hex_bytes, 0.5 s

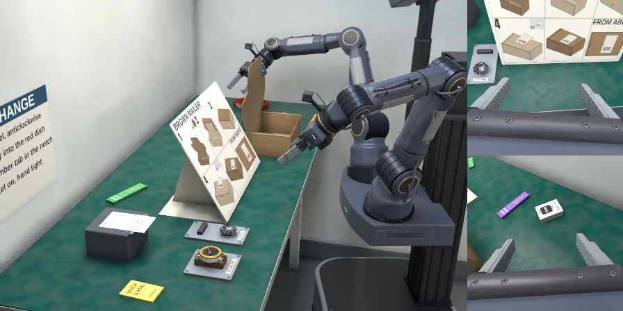R 17 647 2228, -66 60 -46, -51 9 85, 97. L 152 596 1446, -66 70 27, 37 0 93, 110. Base. Camera 766, 0 39 92, 100 0 0

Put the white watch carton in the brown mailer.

A31860CEF95E65B5DE1E4800800800800800800000800800800
